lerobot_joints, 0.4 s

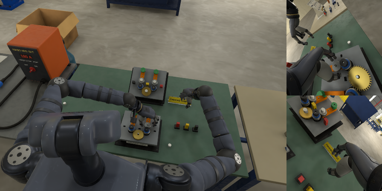R joints 48 50 -35 90 61 -71 3, 620 -323 133, 0 0 -100, 94 34 0, 48, tips 15 15 124, 24 78 126, 6 78 125, -10 40 65, -21 39 59. L joints 90 13 -105 96 82 -38 12, 458 -122 89, -2 -1 -100, -25 97 -1, 48, tips 15 -15 124, 24 -79 125, 6 -78 125, -10 -40 64, -22 -39 58. Torso joints 722. Base. Camera -96 -145 938, 67 7 -74, 15 -99 4
{"right_j1.pos": 48.3, "right_j2.pos": 50.0, "right_j3.pos": -34.9, "right_j4.pos": 89.8, "right_j5.pos": 61.5, "right_j6.pos": -71.4, "right_j7.pos": 2.6, "right_grip.pos": 50, "right_thumb_x.pos": 15.3, "right_thumb_y.pos": 15.4, "right_thumb_z.pos": 124.3, "right_index_x.pos": 24.2, "right_index_y.pos": 78.4, "right_index_z.pos": 125.7, "right_middle_x.pos": 6.4, "right_middle_y.pos": 78.4, "right_middle_z.pos": 125.1, "right_ring_x.pos": -9.8, "right_ring_y.pos": 39.7, "right_ring_z.pos": 65.5, "right_little_x.pos": -21.4, "right_little_y.pos": 39.3, "right_little_z.pos": 59.4, "left_j1.pos": 89.9, "left_j2.pos": 12.8, "left_j3.pos": -105.5, "left_j4.pos": 96.1, "left_j5.pos": 81.6, "left_j6.pos": -37.6, "left_j7.pos": 12.4, "left_grip.pos": 50, "left_thumb_x.pos": 15.2, "left_thumb_y.pos": -15.1, "left_thumb_z.pos": 124.5, "left_index_x.pos": 23.9, "left_index_y.pos": -78.6, "left_index_z.pos": 125.1, "left_middle_x.pos": 6.4, "left_middle_y.pos": -77.9, "left_middle_z.pos": 125.2, "left_ring_x.pos": -9.9, "left_ring_y.pos": -39.8, "left_ring_z.pos": 64.2, "left_little_x.pos": -21.6, "left_little_y.pos": -39.5, "left_little_z.pos": 58.0, "t1.pos": 722.0, "forward.pos": 0.0, "left.pos": 0.0, "turn_left.pos": 0.0}

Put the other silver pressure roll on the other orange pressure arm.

{"right_j1.pos": 48.7, "right_j2.pos": 50.0, "right_j3.pos": -34.9, "right_j4.pos": 90.0, "right_j5.pos": 61.5, "right_j6.pos": -71.9, "right_j7.pos": 2.8, "right_grip.pos": 50, "right_thumb_x.pos": 15.4, "right_thumb_y.pos": 14.7, "right_thumb_z.pos": 124.3, "right_index_x.pos": 23.4, "right_index_y.pos": 78.8, "right_index_z.pos": 124.8, "right_middle_x.pos": 6.4, "right_middle_y.pos": 78.5, "right_middle_z.pos": 125.0, "right_ring_x.pos": -9.9, "right_ring_y.pos": 39.9, "right_ring_z.pos": 65.1, "right_little_x.pos": -21.3, "right_little_y.pos": 39.2, "right_little_z.pos": 59.1, "left_j1.pos": 95.9, "left_j2.pos": 19.2, "left_j3.pos": -104.4, "left_j4.pos": 103.7, "left_j5.pos": 83.7, "left_j6.pos": -39.9, "left_j7.pos": 16.1, "left_grip.pos": 51, "left_thumb_x.pos": 15.2, "left_thumb_y.pos": -14.7, "left_thumb_z.pos": 124.5, "left_index_x.pos": 23.8, "left_index_y.pos": -78.7, "left_index_z.pos": 125.0, "left_middle_x.pos": 6.7, "left_middle_y.pos": -78.1, "left_middle_z.pos": 125.2, "left_ring_x.pos": -9.9, "left_ring_y.pos": -39.8, "left_ring_z.pos": 66.2, "left_little_x.pos": -21.5, "left_little_y.pos": -39.4, "left_little_z.pos": 59.3, "t1.pos": 718.5, "forward.pos": 0.0, "left.pos": 0.0, "turn_left.pos": 0.0}
